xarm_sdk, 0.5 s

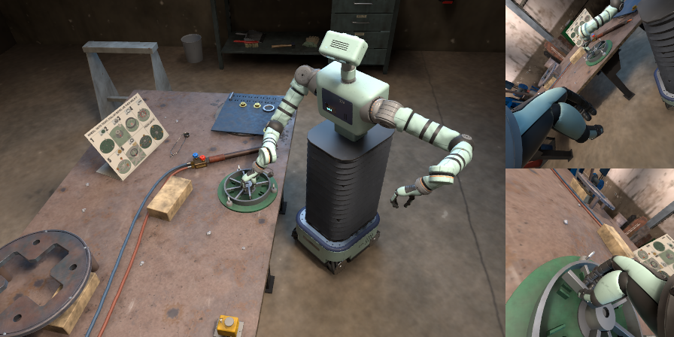R 585 -82 62, 6 7 -100, 87 -49 2, 3, tips 14 31 104, 18 47 105, 4 47 104. L 299 519 243, 0 0 -100, -64 77 0, 19, tips 13 -24 104, 18 -56 106, 3 -55 105. Base. Camera 1301 1000 1361, -42 -61 -67, -78 62 -7
right.set_servo_cartesian([584.7, -82.0, 61.6, 178.7, -5.1, 60.6])
right.set_gripper_position(34)
right.move_thumb(13.9, 30.9, 104.2)
right.move_index(18.5, 46.8, 105.4)
right.move_middle(3.9, 46.7, 104.3)
left.set_servo_cartesian([298.9, 519.0, 242.5, 179.8, 0.0, -140.0])
left.set_gripper_position(196)
left.move_thumb(12.8, -24.2, 104.1)
left.move_index(17.9, -55.7, 105.7)
left.move_middle(3.2, -55.1, 104.8)
base.move(0.0, 0.0, 0.0)

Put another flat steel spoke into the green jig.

right.set_servo_cartesian([586.1, -79.4, 43.3, 178.3, 1.7, 60.6])
right.set_gripper_position(0)
right.move_thumb(13.8, 39.7, 101.2)
right.move_index(16.8, 40.7, 103.3)
right.move_middle(3.9, 43.7, 102.3)
left.set_servo_cartesian([299.2, 519.2, 242.3, 179.8, 0.0, -140.0])
left.set_gripper_position(201)
left.move_thumb(12.9, -23.6, 104.2)
left.move_middle(3.7, -55.3, 104.8)
